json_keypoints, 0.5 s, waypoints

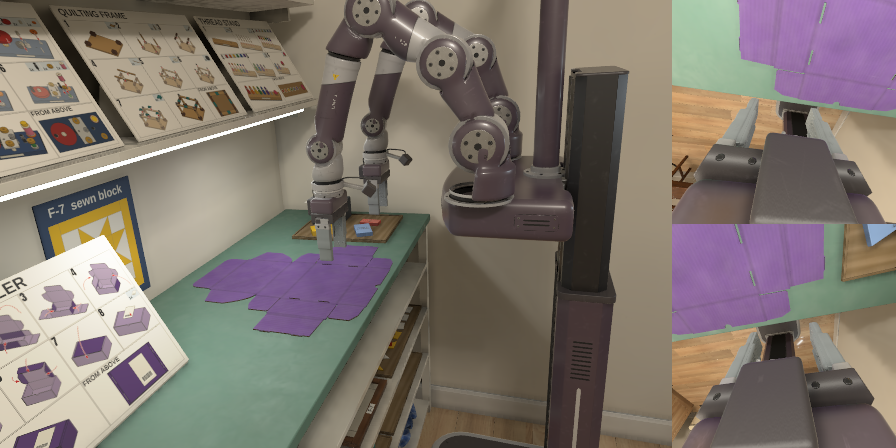R 358 -125 164, -1 1 -100, 1 -100 -1, 70. L 363 206 165, 0 -1 -100, -1 -100 1, 70. Base. Camera -45 1172 561, 36 -88 -31, -93 -36 -8
{"right": {"points": [358.6, -125.4, 284.4, 357.5, -79.8, 164.7, 358.2, -169.6, 164.1]}, "left": {"points": [363.5, 206.9, 285.1, 362.9, 160.9, 165.5, 363.7, 250.8, 164.7]}, "base": [0.0, 0.0, 0.000]}

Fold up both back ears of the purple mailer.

{"right": {"points": [518.5, -123.2, 186.7, 517.6, -72.7, 68.9, 518.2, -162.4, 64.7]}, "left": {"points": [520.4, 212.1, 185.4, 520.5, 160.8, 68.0, 521.2, 250.7, 63.2]}}
